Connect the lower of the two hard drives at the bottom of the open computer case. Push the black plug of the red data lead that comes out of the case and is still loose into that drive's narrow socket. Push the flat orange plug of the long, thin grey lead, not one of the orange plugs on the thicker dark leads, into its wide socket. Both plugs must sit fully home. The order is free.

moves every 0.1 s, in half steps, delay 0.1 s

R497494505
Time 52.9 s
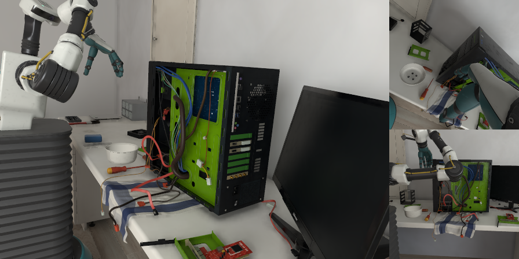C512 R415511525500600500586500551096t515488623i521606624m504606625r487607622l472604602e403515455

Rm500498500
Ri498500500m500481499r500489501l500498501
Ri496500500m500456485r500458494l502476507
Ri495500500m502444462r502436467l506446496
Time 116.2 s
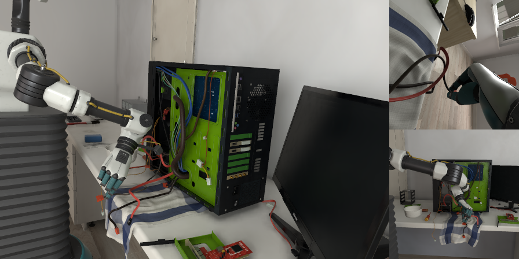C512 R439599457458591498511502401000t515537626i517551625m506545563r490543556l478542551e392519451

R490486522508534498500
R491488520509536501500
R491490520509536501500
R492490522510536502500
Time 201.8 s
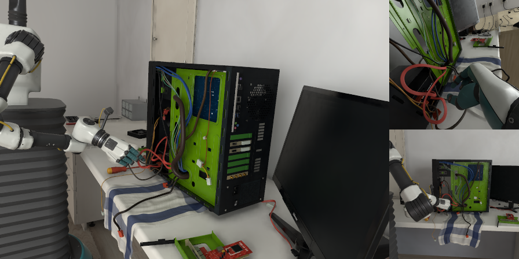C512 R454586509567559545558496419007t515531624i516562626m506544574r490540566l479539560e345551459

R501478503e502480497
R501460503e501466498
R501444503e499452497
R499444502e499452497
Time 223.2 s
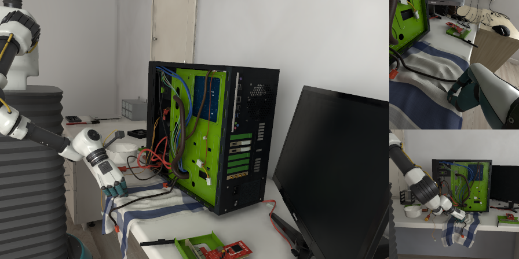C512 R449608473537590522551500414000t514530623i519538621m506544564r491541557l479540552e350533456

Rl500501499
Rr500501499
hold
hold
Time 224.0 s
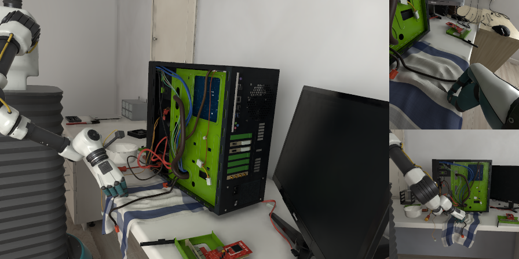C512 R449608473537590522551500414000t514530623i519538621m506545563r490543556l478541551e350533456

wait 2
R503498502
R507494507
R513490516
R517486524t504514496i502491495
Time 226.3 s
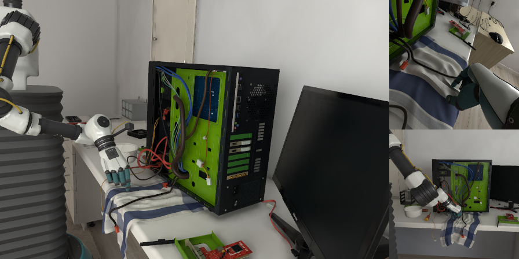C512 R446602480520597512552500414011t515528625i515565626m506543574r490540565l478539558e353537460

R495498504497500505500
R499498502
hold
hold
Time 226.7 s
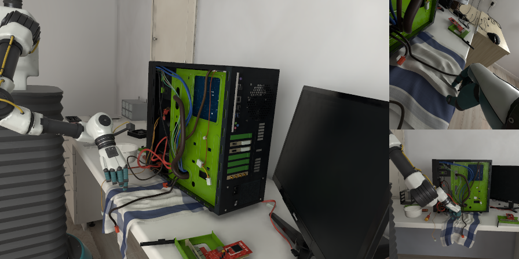C512 R445602480515598509552500414012t515528625i515566625m506544575r490540566l478539560e354537461

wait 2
Rt500498500i500503501m500500501
Rt500488501i500515502m499502515
R499498502t500474502i502526502m498516537
Rt500465499i505531499m497546547
Rt500471497i505525497m499554535
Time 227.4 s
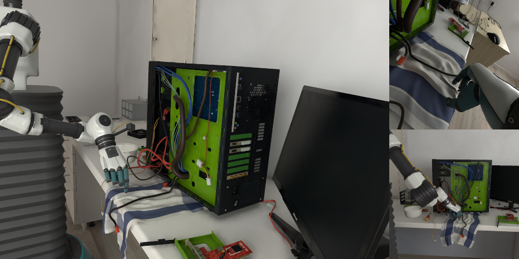C512 R445602480515598509551500414030t515517626i515580628m505545591r490540566l478539560e354537461

Ri507516497m502546515
Rm503525502
hold
Rt500502500i501498500m501499499
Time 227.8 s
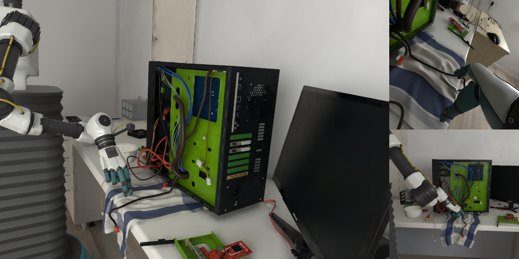C512 R445602479515598509552500414096t515489623i523604625m506602626r490540566l478539560e354537461

R502498504494500505500t500508501i500489500m500489499
R505498506488500511500t500509501i500490500
R507502507488502511500t500508501m500495500
R504504505t500503500i500502499m500499500
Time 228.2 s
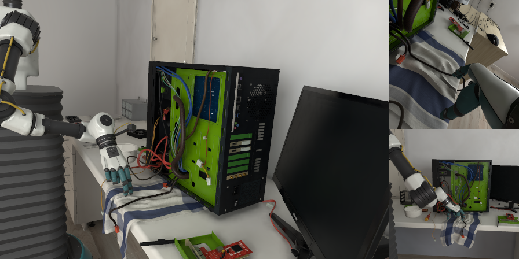C512 R445602480512599505552499414085t515495624i523594626m506596625r490540566l478539560e355540463

R502508504t500508501i500499501m500496501r500500499l501500499
R501510503t500502500i501500500m500499500r499500500l501500500
R501514503i500499500r499500500
R501512503m500501500r500500501
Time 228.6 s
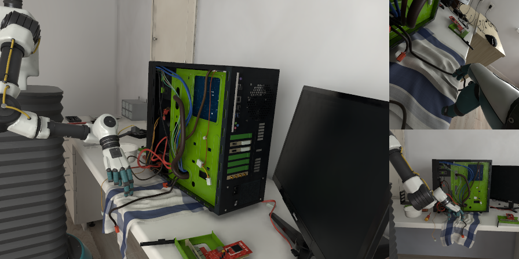C512 R445604480509600502551497414076t515502625i523593626m506593625r490540566l479539559e355543468

R501510503
R501508503t500499500
R499506502
Rr500500499
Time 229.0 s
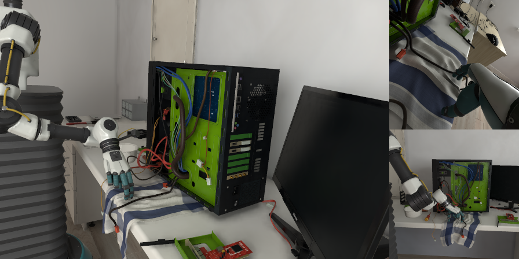C512 R446607480509600502551497414078t515500624i523594625m506594625r490540567l479539560e355545470

hold
hold
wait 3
R501498503
R501500503
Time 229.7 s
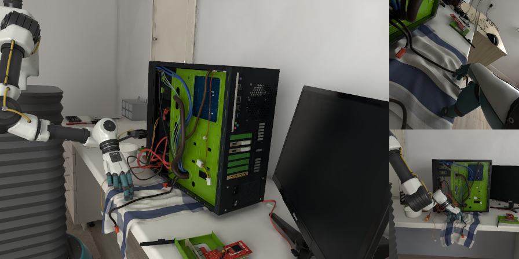C512 R445607480509600502551497414079t515500625i523594625m506594625r490540566l479539560e354545470

hold
R502500501
R502500501
hold
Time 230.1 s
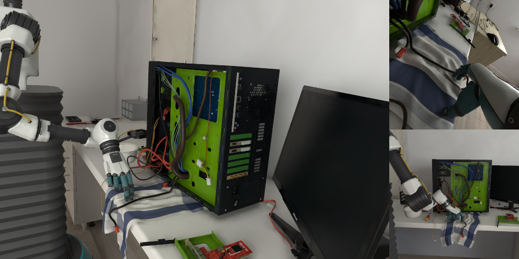C512 R446608480509600502551497414079t515499624i523594625m506594625r490540566l479539560e354545470

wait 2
R499500502502500501500
Rt500505500i500495500m500495500
hold
Ri500495500
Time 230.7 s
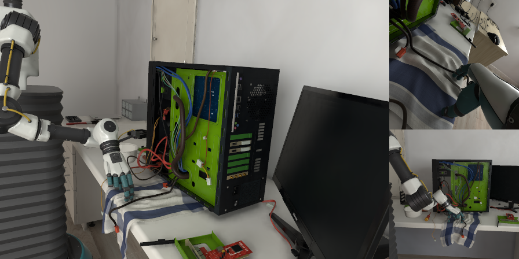C512 R446608480509600503551498414078t515500624i523593625m507593625r490540566l479539560e355545470

Rt500504500i500495500m500495500
Rt500504500i500495500m500495500
Rt500505500i500495500m500495500
Rt500505500i500495500m500495500
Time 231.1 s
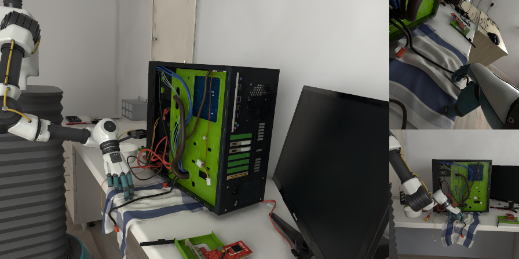C512 R446608480509600503551498414067t515505624i523586625m507588625r490540566l479539560e355545470

Rt500505500i500495500m500495500
Rt500505500i500495500m500495500
Rt500505500i500495500m500495500
Rt500505500i500495500m500495500
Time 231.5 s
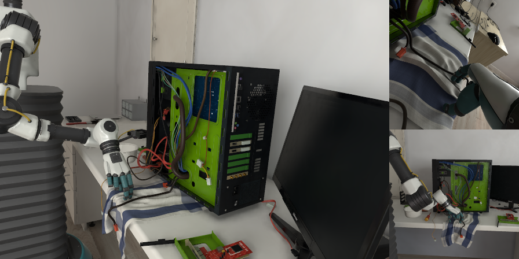C512 R446608480509600503551498414058t515509624i523580625m507583625r490540566l479539560e355545470

Rt500505500i500495500m500495500
Rt500505500i500495500m500495500
Rt500505500i500495500m500495500
Rt500499500i500495500m500495500
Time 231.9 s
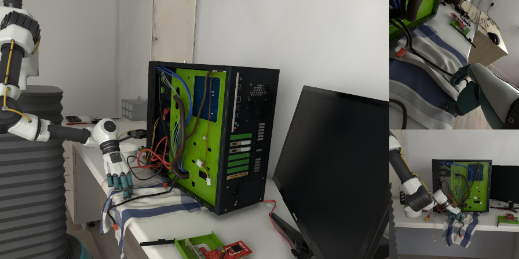C512 R446608480509600503551498414048t515513624i523574625m507578625r490540566l479539560e355545470

R499498502i500495500m500495500
Ri500495500m500495500
R501500503i500495500m500495500
Ri500495500m500495500
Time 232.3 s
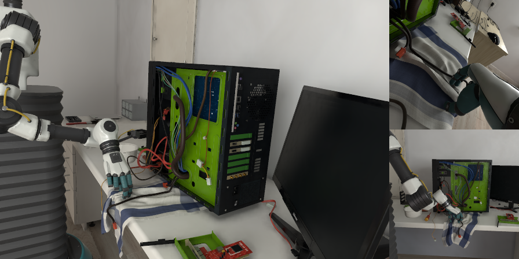C512 R446608480509600503551498414042t515513624i523568625m507572625r490540566l479539560e355545470

Ri500495500m500495500
Ri500495500m500495500
Ri500495500m500495500
Ri500495500m500495500
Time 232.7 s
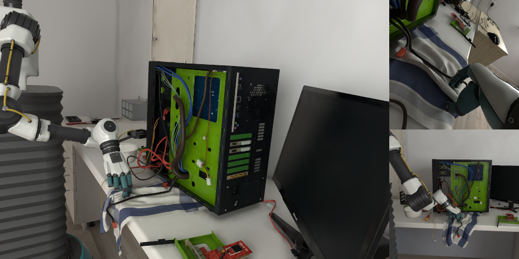C512 R446608480509600503551498414037t514513624i523562625m507566625r490540566l479539560e355545470

Ri500495500m500495500
R499498502i500495500m500495500
Ri500494500m500495500
Ri500494500m500495500
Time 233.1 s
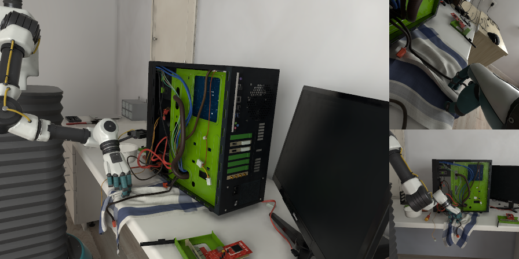C512 R446608480509600503551498414031t515512624i523556626m507561625r490540566l479539560e355545470

R501500503i500494499m500495500
Ri500494498m500495500
Rm500495500
Rm500496500
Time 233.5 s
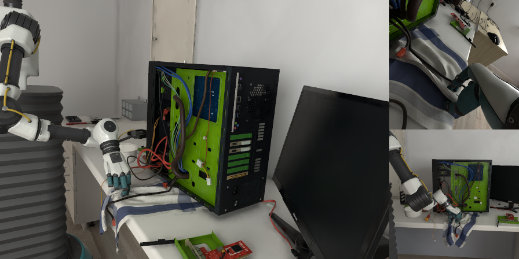C512 R446608480509600503551498414024t515512624i523549625m507555625r490540566l479539560e355545470

Rm500496500
Rm500496500
Rm500496500
Rt501513499i499501500m499499499
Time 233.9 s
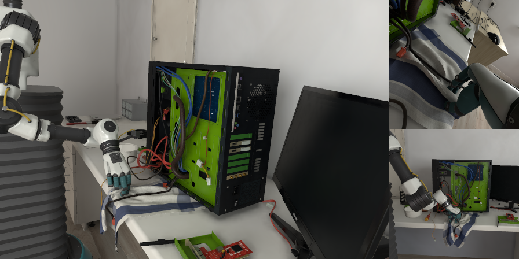C512 R446608480509600503551498414021t515512624i524547624m507549625r490540566l479539560e355545470

Rt501520498i499497499m499497498r500500497l500500498
R499498502t502526496i498494498m499494497
Ri498493498r500500497l501500497
R502498501t501513497i498494498m499493498r500500497
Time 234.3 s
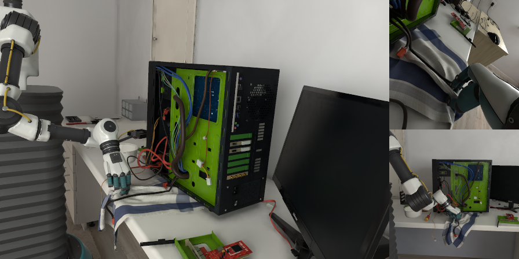C512 R446608480509600503551499414002t515528623i523545624m506546623r490540564l479539558e355545470

Rt501513496m499493497r500500497l501501497
R501500503t501515496r500500497
Rr500500497l500500498
Rr500501497l500500498
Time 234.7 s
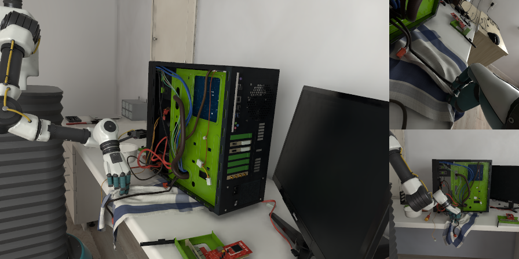C512 R446608480509600503551498414001t516529623i523545624m505544624r490540561l479540555e355545470

Rl500500498
Rr500501498l500501498
Rt501515496l500501498
Rr499501498
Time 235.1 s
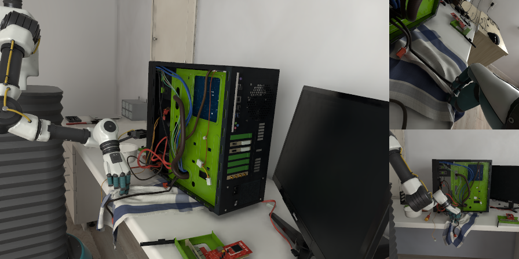C512 R446608480509600503551498414001t516529623i523545624m505544624r490541558l479540553e355545470

Rl500501499
Rr499501499
R501496503r500502499
R503494502503500499500
R505492503504500498500
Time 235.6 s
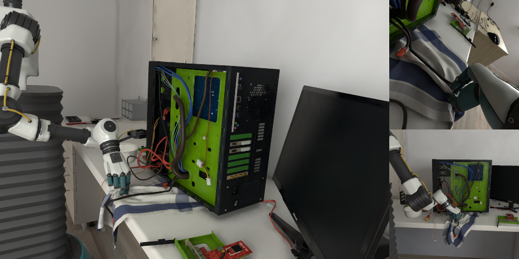C512 R446608480509600503551499414001t516529623i523545624m505544624r490543556l478542551e355545470

R509488504505498496500
R512482508507498493500t501516496
R518480510510500490500
R520480514509500487500
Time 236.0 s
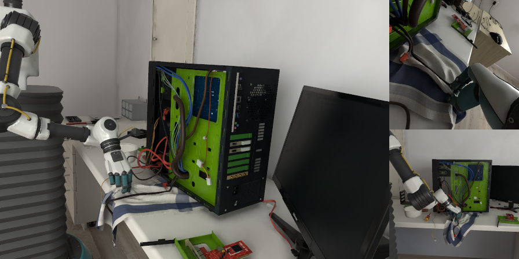C512 R448606481512599508552501414000t516529624i523545624m505545624r490543556l478542551e355543468

R523484516509500487500
R524488519507500486500
R525492520507500486500
R524494521507500486500
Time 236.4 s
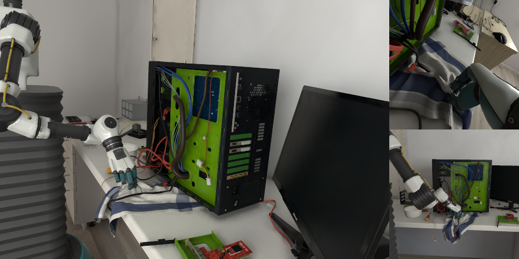C512 R453603484521597514552501414000t516530624i523545624m505545624r490543556l478542551e356542467

R525496520507500486500
R525498520506500487500
R525498520506500487500
R525498520506500487500
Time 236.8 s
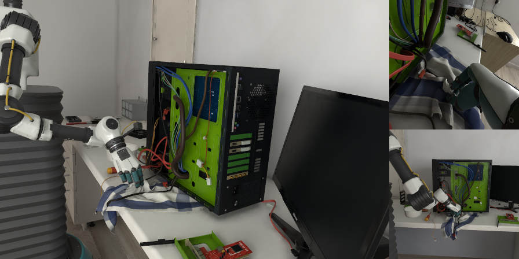C512 R458603488529594518552500414000t516530624i523545624m505545624r490543556l478542551e356544470

R525498520506500487500
R525498520505500489500
R527498521507500490500
R524500519507500490500
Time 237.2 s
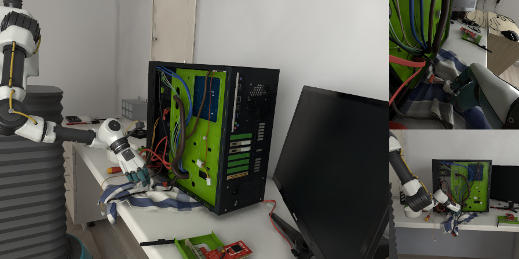C512 R463603492537590522552500414000t516530624i523545624m505545624r490543556l478542551e358547474

R520498516506500492500
R512498511502500494500
hold
R502498504501500498500
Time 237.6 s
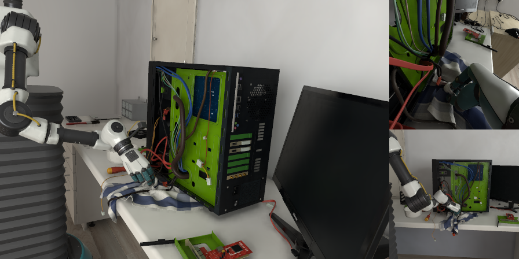C512 R467603494541588525552500414000t516530624i523545624m505545624r490543556l478542551e359549477

hold
hold
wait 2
R499506502
R499512502
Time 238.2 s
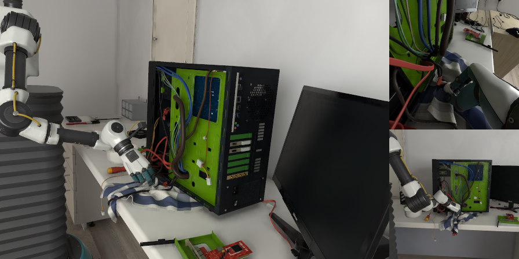C512 R467603494541587526552501414000t516530624i523545624m505545624r490543556l478542551e359549477

R499512502t500510497i500501500m501502499r500499502l500499501
Rt500499499i502516502m502517501r500498506l500499503
Rt499492500i502522501m501525501r500499506l501497506
Rt499488501i501526501m501526501r500498508l501498507
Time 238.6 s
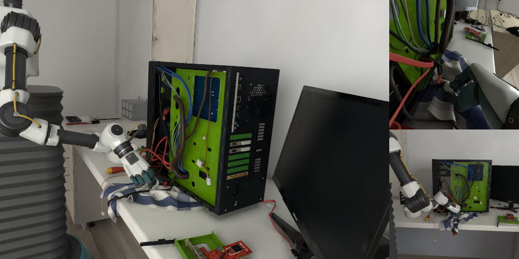C512 R467605494541587525552501414002t516532623i524549625m506549624r490542558l478541552e359550478

Rt499491501i499516500m500520500
Rm500514500
Rl500500501
Rr500500501
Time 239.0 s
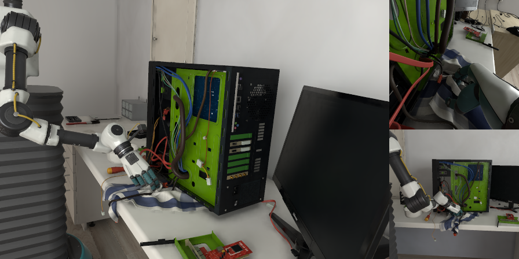C512 R467605494541587526552501414038t515521624i524573626m506576625r490540565l479539559e359550478

Rm500501500
Rt501506500i500497500
Rt501513498i500494499m500495500r500500497l501501498
Rt501518496i499491498m500492499
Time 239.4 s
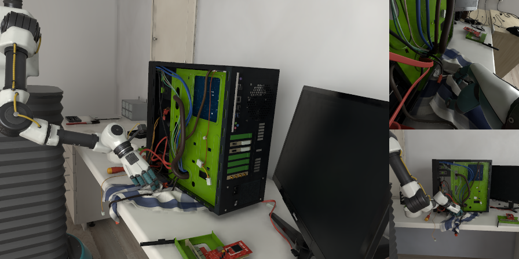C512 R467605494541587525552501414039t515522624i524573626m506579625r490540566l478539559e359550478

Rt501515496i499492498m500492499l501501497
Rt500506499i500496499r500500497l501500498
Rt500498501i500499500m500499500r500500497l500500498
Rt499495503i500501501m500501501l500500498
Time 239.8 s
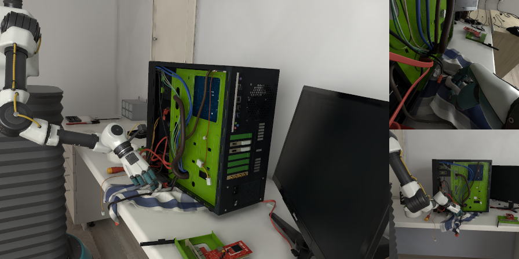C512 R467605494541587525552501414013t516539620i523564624m506571624r490540563l479540556e359550478

Rt499495502i500501501r500500497l500500498
Rt500496502r500501498l500501498
R499488502l500501499
R497476501499500502500r500501501l500500501
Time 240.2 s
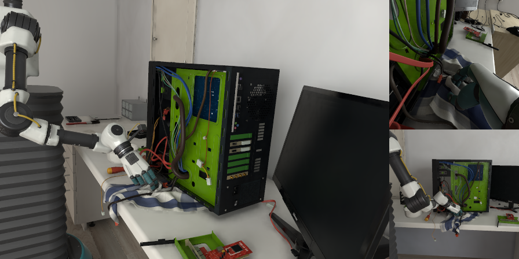C512 R467605494541587525552501414020t515534623i523565625m506572625r490540559l479540554e359550478

R495458494496500502500t500499500r500500502l500499502
R492444487495498504500t499489501i501508501m500501501r500498504l501497504
R487446476495494507500r500498504l501498503
R489468480l501499503
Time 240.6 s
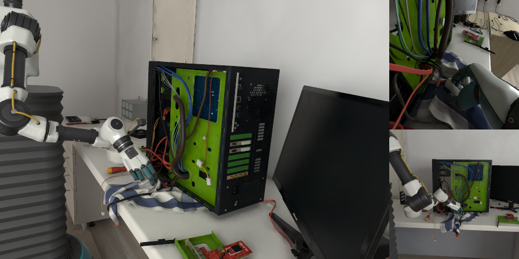C512 R466599493540588524552500415024t515530624i523566625m506572625r491540561l479539556e359547473

R494488491498496503500t500496500i500502500r500500502
hold
Rl500501501
Rr499501501
